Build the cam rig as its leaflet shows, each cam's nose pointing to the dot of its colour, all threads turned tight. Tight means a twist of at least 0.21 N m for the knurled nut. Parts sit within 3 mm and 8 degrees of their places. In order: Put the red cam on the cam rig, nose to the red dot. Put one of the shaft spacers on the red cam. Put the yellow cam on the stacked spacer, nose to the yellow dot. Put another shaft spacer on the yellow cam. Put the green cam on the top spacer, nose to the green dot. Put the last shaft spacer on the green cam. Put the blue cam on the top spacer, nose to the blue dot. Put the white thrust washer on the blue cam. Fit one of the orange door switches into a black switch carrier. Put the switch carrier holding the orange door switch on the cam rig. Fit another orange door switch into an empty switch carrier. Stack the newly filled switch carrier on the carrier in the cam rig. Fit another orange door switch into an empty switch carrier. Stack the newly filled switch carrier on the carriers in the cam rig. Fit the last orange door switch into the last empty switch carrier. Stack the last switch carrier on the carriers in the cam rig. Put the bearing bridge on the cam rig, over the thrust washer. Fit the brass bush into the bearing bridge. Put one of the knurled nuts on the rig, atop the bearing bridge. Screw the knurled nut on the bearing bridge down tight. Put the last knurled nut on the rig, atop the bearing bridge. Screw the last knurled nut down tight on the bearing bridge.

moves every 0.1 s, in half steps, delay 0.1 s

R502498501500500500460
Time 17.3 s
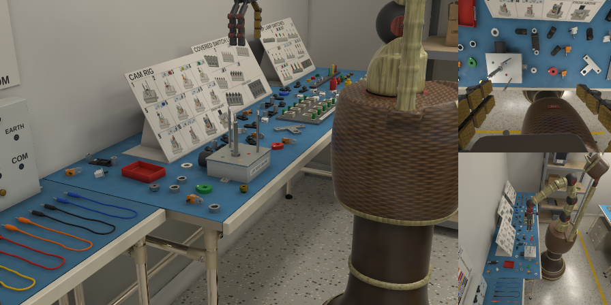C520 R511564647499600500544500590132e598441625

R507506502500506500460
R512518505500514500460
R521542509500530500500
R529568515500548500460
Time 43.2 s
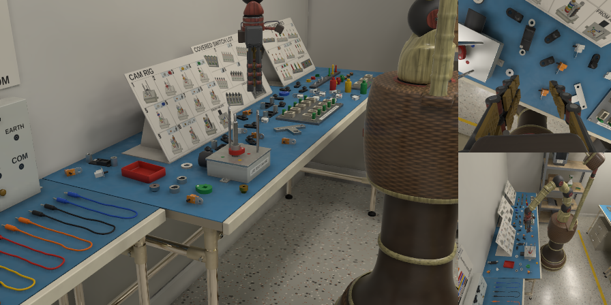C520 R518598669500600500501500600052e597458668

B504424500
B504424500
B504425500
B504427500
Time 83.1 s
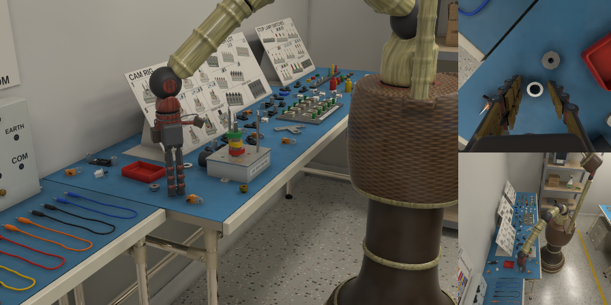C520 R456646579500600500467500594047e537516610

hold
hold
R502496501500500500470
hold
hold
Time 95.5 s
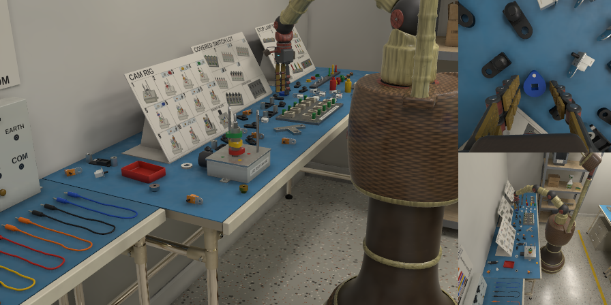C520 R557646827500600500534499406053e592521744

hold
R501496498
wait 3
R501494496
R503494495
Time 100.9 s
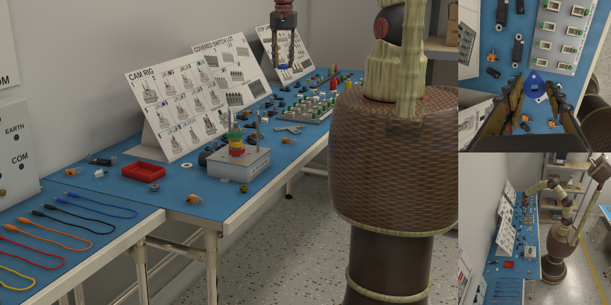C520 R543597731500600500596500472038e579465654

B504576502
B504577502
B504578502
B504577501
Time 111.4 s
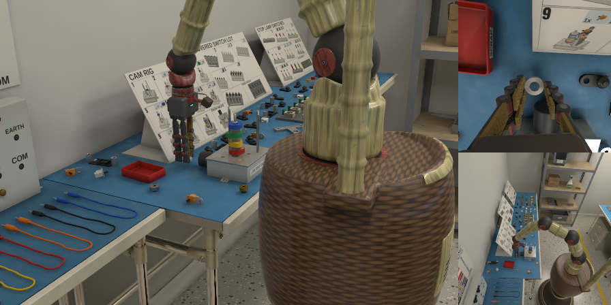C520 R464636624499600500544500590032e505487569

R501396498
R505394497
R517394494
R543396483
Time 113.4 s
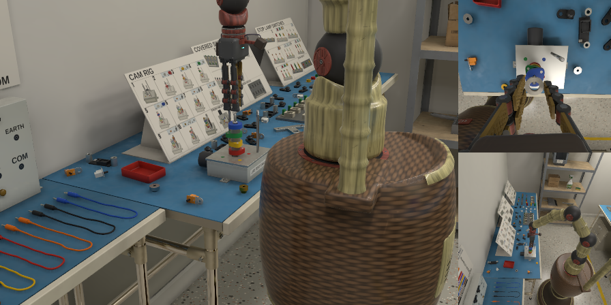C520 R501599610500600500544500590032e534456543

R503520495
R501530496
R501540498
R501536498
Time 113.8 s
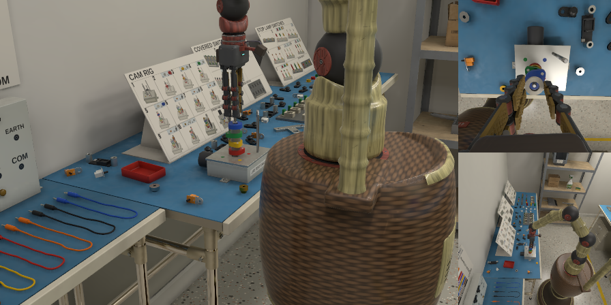C520 R501605609500600500544500590032e532459547

R501524498
R501506498
hold
hold
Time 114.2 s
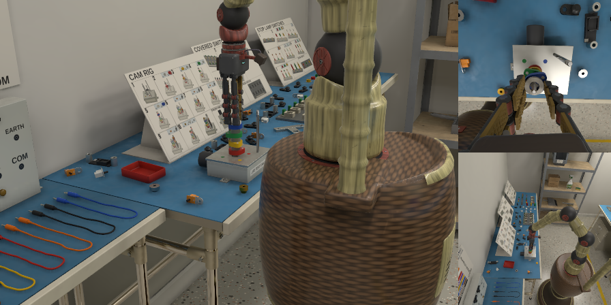C520 R501609609500600500544500590032e531460548

R501498498500500500510
hold
hold
hold
hold
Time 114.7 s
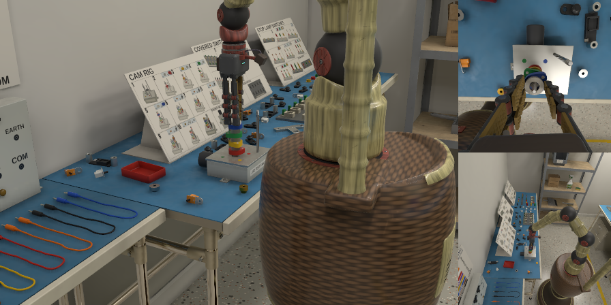C520 R501609609500600500544500590040e531460548

hold
R500492498
R499484496
R500470498
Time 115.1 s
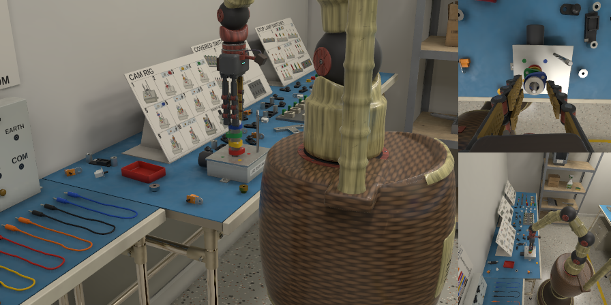C520 R501608609500600500544500590042e532460548

R498454499
R482454501500500502500
R454468506503498503500
R423484514503498505500
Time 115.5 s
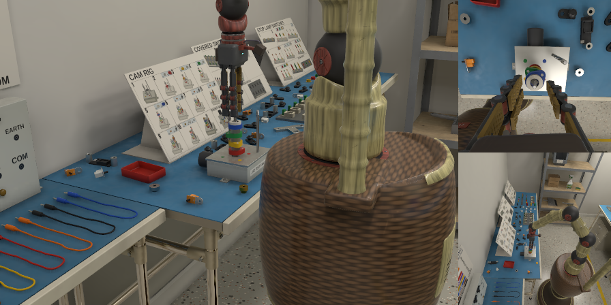C520 R498601610499600501544500590042e532457544

R394494523504498507500
R378502525502498510500
R375504526502498510500
R375504526504498509500
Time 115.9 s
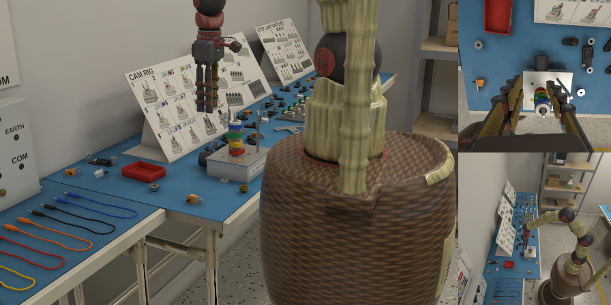C520 R476600615494600503542500591042e522462549

R375504528505498511500
R375506528505498511500
R376506530505498511500
R376506532504498509500
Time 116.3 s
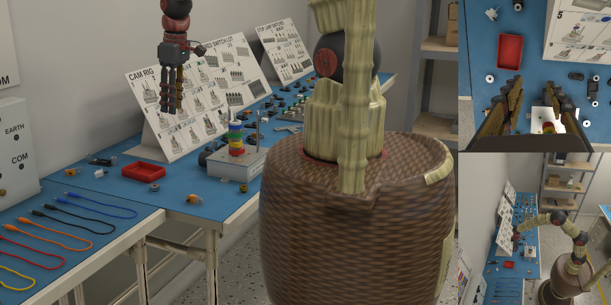C520 R450602621489599505541500591042e509470555

R376512532504500509500
R374526532505500511500
R376546532505498511500
R380564533504498509500
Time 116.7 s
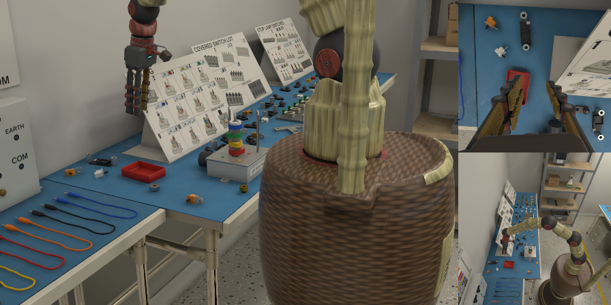C520 R424606628484598507540500591042e495482561

R385576534504498509500
R389582533504498509500
R393582532504500509500
R411568525504500509500
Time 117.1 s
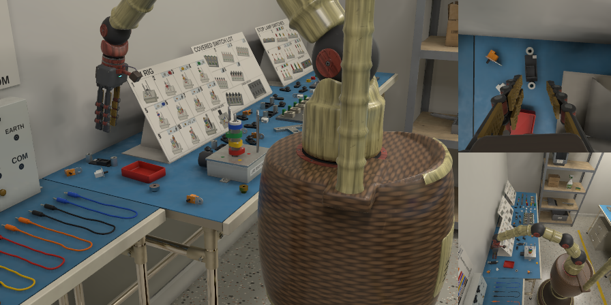C520 R400622635480598508539500592042e481505568

R440548517
R469522508
hold
R502496500503500503500
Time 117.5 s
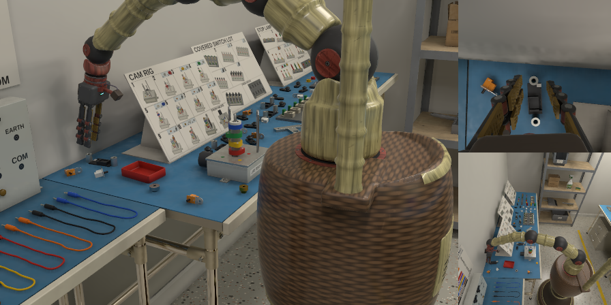C520 R389632638477597509539500592042e476515570

hold
hold
hold
hold
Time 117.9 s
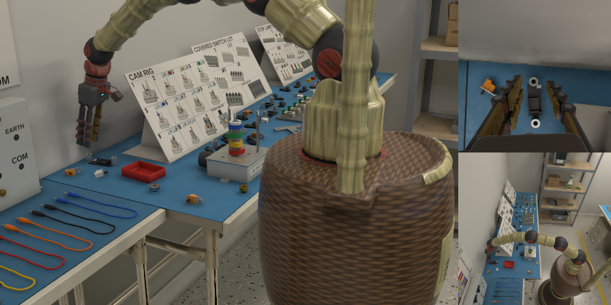C520 R389631639476597510539500592042e476515570

R501496498500500500489
hold
hold
hold
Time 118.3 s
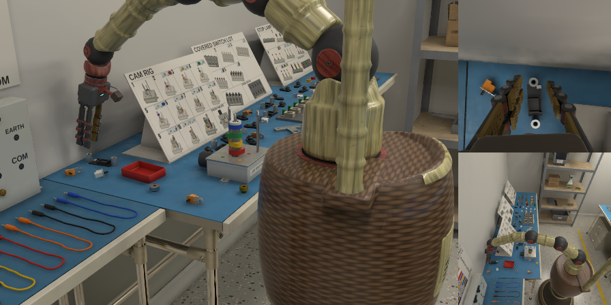C520 R389632639476597510539500592039e476515570

hold
hold
R501498498
R499510496
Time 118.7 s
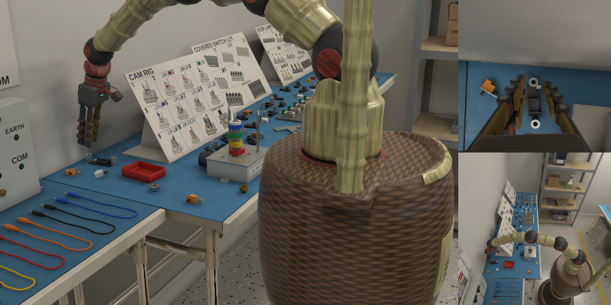C520 R389632639476597510539500592031e476515570

R497524497
R495542497
R496550499
R500540498
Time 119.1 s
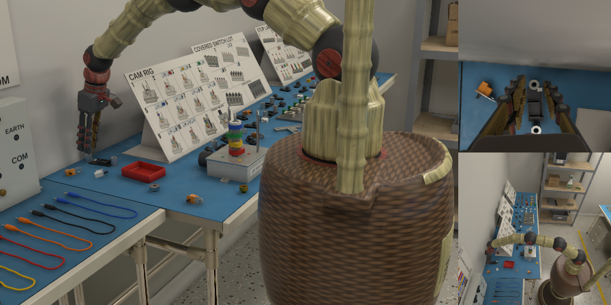C520 R388640639476597510539500592031e474522571

R501520498
R503504497
hold
hold
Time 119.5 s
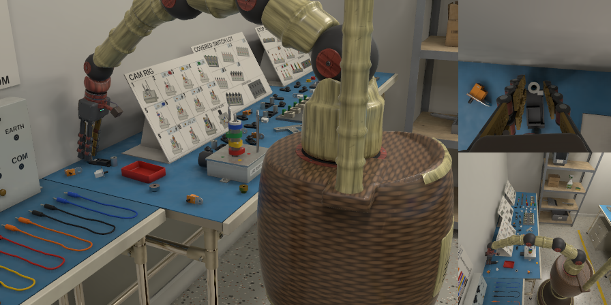C520 R388643639476597510539500592031e474524571

hold
R501496498500500500479
hold
hold
hold
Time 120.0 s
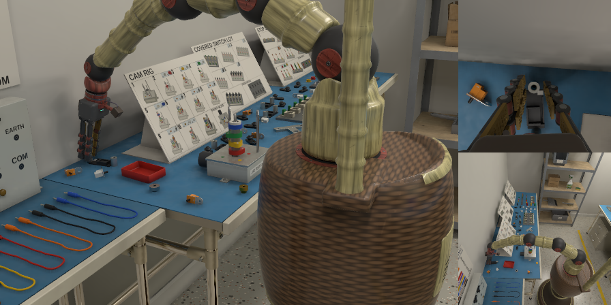C520 R388643639476597510539500592028e474524571

hold
hold
hold
hold
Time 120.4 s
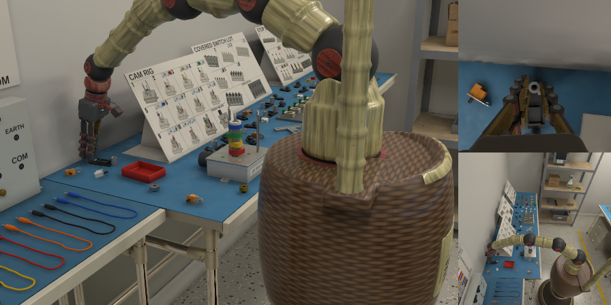C520 R388643639476597510539500592018e474524571

R501494496
R501486496
R501474498
R501452498
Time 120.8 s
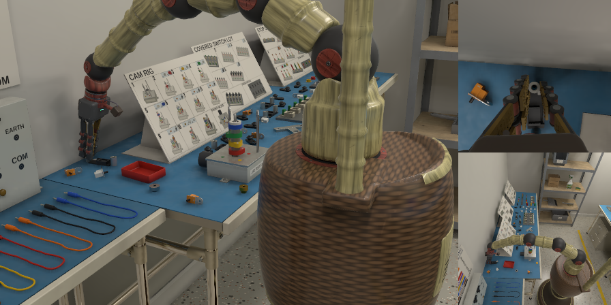C520 R388641639476597510539500592018e474522571

R505442495
R515450478
R529476460
R533506452
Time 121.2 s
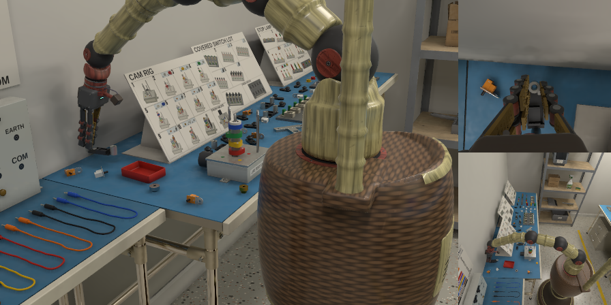C520 R390633635476596510539500592018e476513568

R529524460
R518542475
R508544490
R501532498
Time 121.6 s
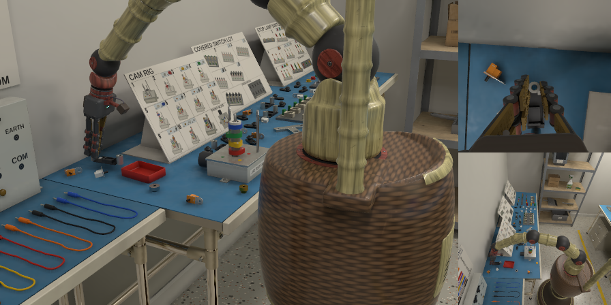C520 R394641630476597510539500592018e477513567

R501514498
R501500498
hold
hold
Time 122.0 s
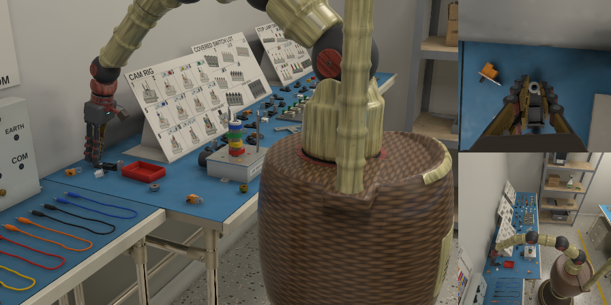C520 R394643630476597510539500592018e476514567

hold
R501496498500500500511
hold
hold
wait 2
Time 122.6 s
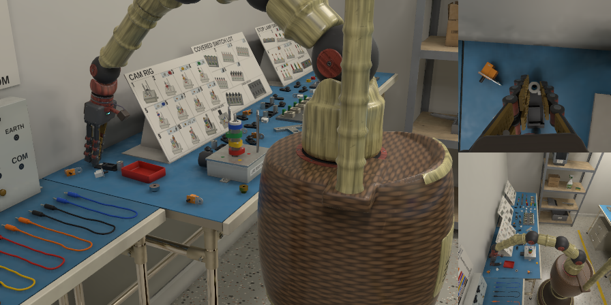C520 R394643630476597510539500592024e476514567

hold
hold
hold
R501488498500500500509
R501476498
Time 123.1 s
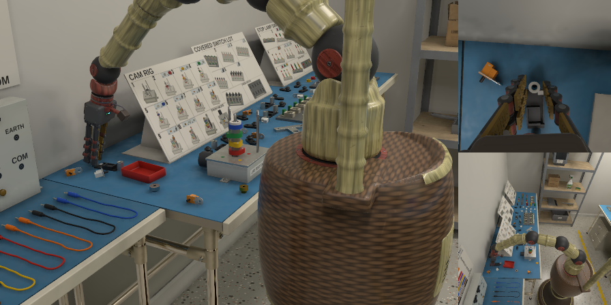C520 R394643630476597510539500592029e476514567

R499458496
R494446493500506500500
R478450477499526494500
R460462459495546489500
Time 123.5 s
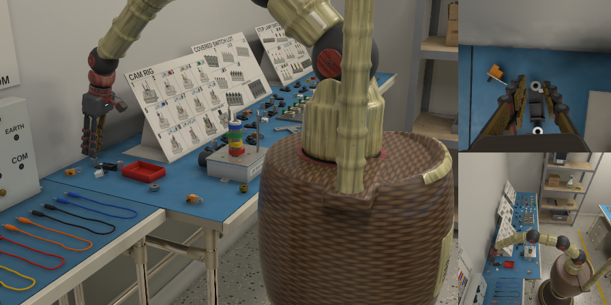C520 R392634628478597511545500589031e476509565

R440482443490566486500
R434496436488574486500
R449504447491560490500
R471502466495536495500
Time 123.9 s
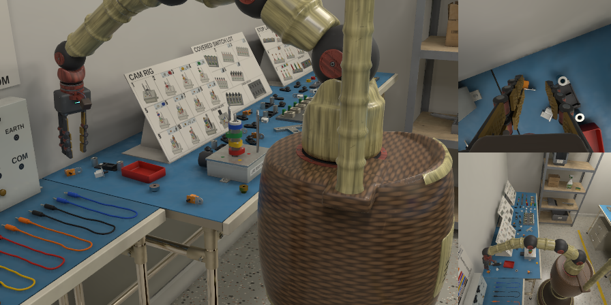C520 R380633617492599511580500560038e466517558

R490498486498516499500
hold
hold
hold
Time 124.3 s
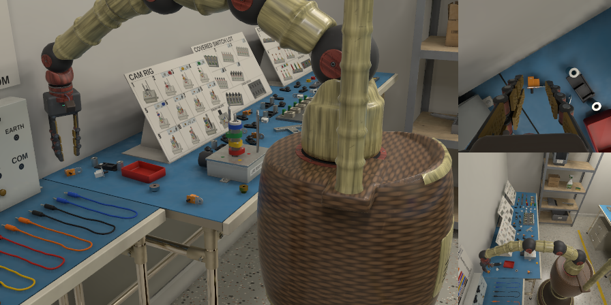C520 R379633615494599510584500554038e464519557

hold
hold
R504496501
R504498501
hold
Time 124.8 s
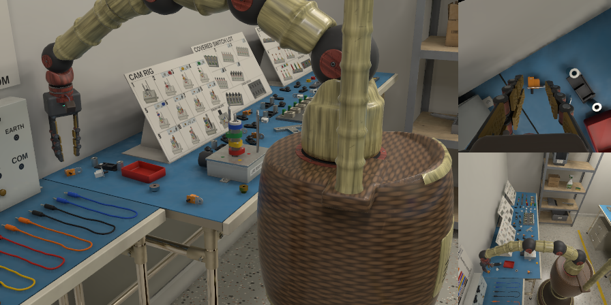C520 R379633615493599510584500555038e464519558

hold
hold
hold
R501508498500502500500
R499524496
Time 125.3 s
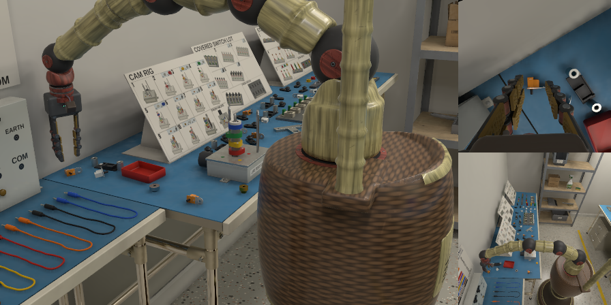C520 R378634615493599510584500554038e464520558

R499544496500502500500
R498548499
R501538498
R501518498
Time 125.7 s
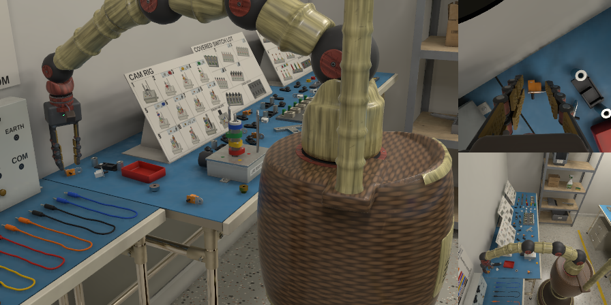C520 R378643615494599510585500553038e462527558

hold
R504498499
hold
hold
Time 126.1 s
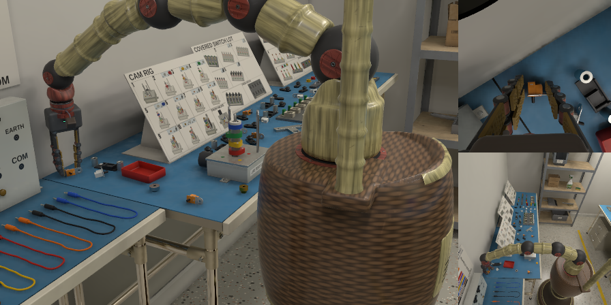C520 R378644615494599510585500553038e462527558

R502496500500502500479
hold
hold
hold
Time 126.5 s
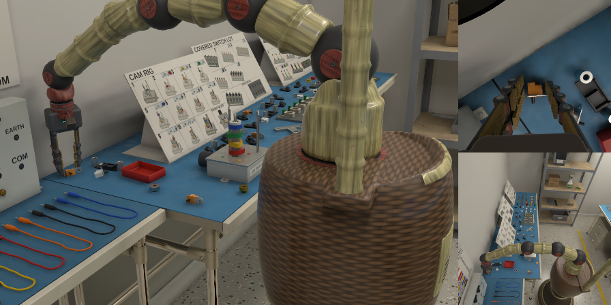C520 R378645615494599510585500553038e462527558

hold
hold
hold
hold
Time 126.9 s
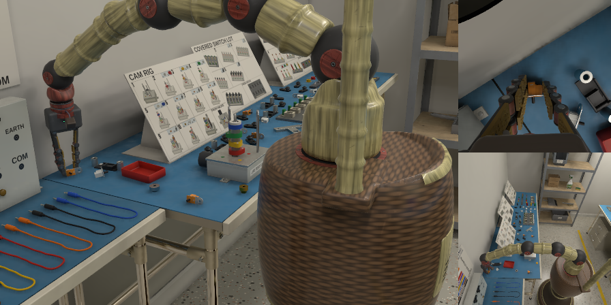C520 R378645615494599510585500553027e462527558

hold
hold
R504488499
R504476499
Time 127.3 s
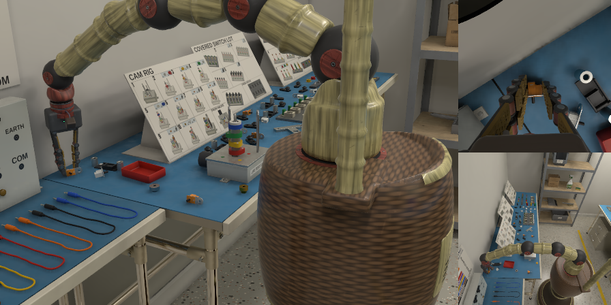C520 R378645615494599510585500553026e462527558

R501456498
R503436497
R512436482500498500500
R531456453
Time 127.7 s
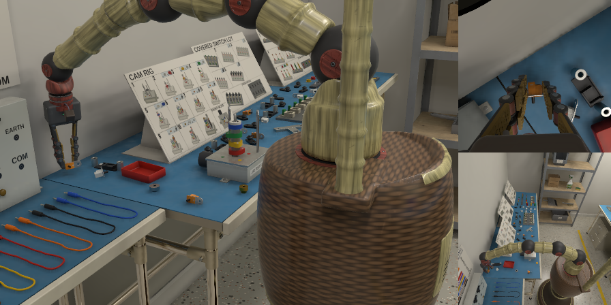C520 R378635615493599511585500553026e464518557

R541492436500498500500
R540522438500498500500
R528546458
R513556480498498499500
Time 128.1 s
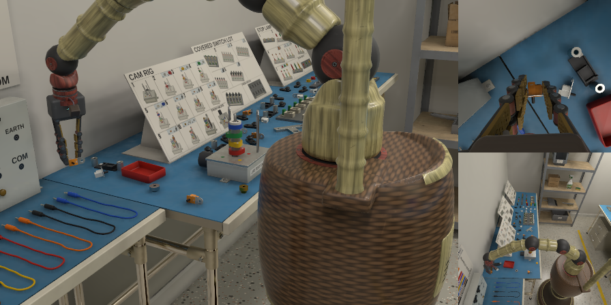C520 R385636603493599511584500554026e467510552

R503546497
R502528501
R504508499
hold
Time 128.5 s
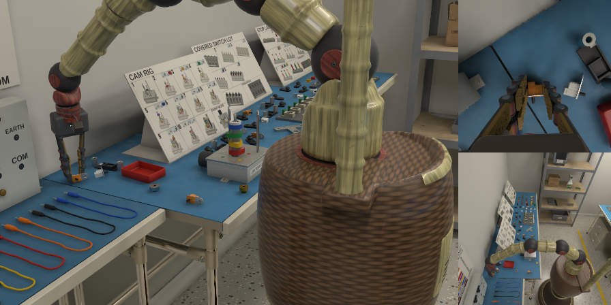C520 R385645602494599510584500555026e465514552

hold
R502498500
hold
hold
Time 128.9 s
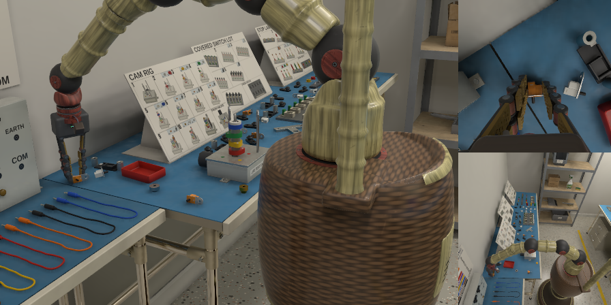C520 R386645602493599510584500555026e465515552

R502496501502500500511
hold
R502496500
hold
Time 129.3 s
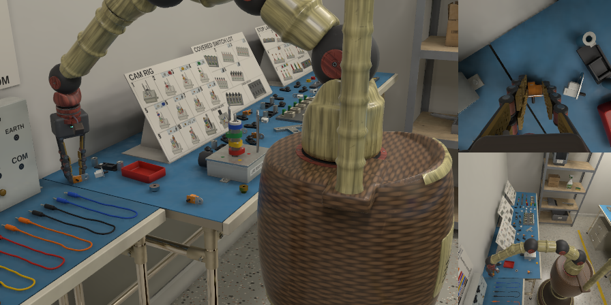C520 R386645602494599511584499555026e465515552

hold
hold
hold
hold
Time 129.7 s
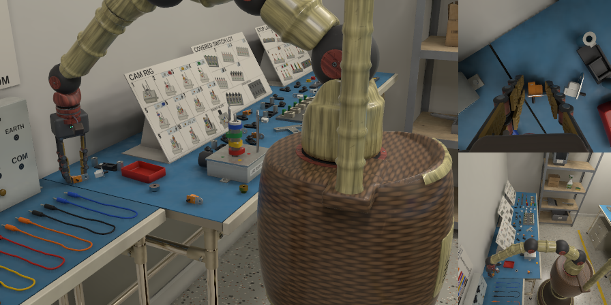C520 R386645602494599511584499555037e465515552

R502484500
R502470500
R502452500499498502500
R504450499498490500500
R500462500496464501500
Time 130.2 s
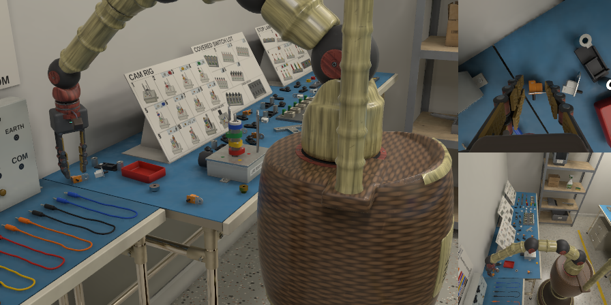C520 R386639602493599510583500556037e467509551

R500484500492434500500
R500496500487412499500
R500496500487402499500
R500496498487398497500
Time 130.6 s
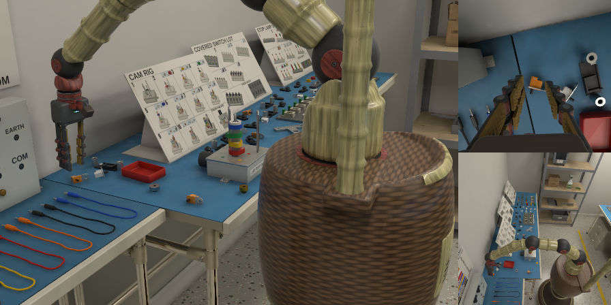C520 R385635602491600500548504588037e468511555

R501496498488396495500
R500494498490396492500
R501498498492400492500
R501504498494420493500
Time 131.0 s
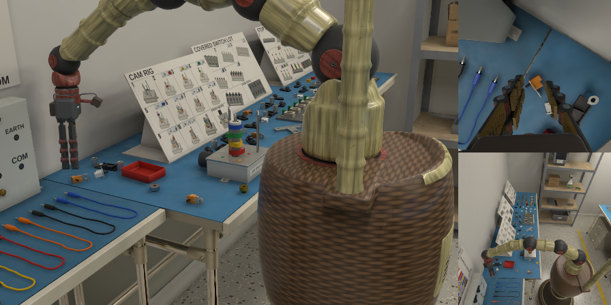C520 R385635602500599489477511597037e464521558

R504516499497444495500
R504532499500470498500
R504542499
R503536497
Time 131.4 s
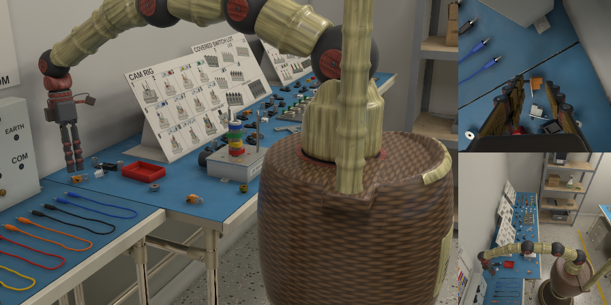C520 R385640602508599488446514583037e462529559

R502518500
R502504500500500500500
hold
hold
